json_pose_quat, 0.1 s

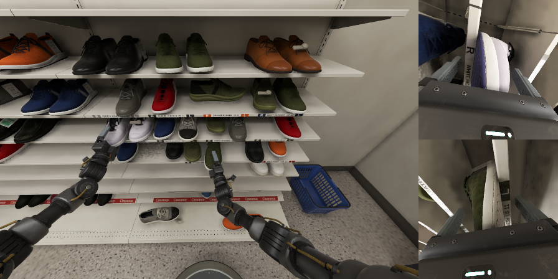R 675 -25 731, 97 23 10, 10 3 -99, 110. L 695 508 889, 99 4 11, -11 -1 99, 110. Base. Head 0 42. Camera 133 1 1374, 74 0 -67, 0 -100 0
{"right": {"position": [0.675, -0.025, 0.731], "rotation": [0.582, -0.525, 0.417, -0.460], "gripper": 0.110}, "left": {"position": [0.695, 0.508, 0.889], "rotation": [0.517, 0.463, 0.479, 0.537], "gripper": 0.110}, "base": [0.000, 0.000, 0.000], "head": [-0.001, 0.733]}

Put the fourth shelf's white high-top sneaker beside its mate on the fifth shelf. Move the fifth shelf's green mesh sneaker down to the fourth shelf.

{"right": {"position": [0.709, -0.025, 0.732], "rotation": [0.568, -0.544, 0.426, -0.448]}, "left": {"position": [0.727, 0.509, 0.890], "rotation": [0.500, 0.481, 0.496, 0.522]}, "head": [0.000, 0.733]}
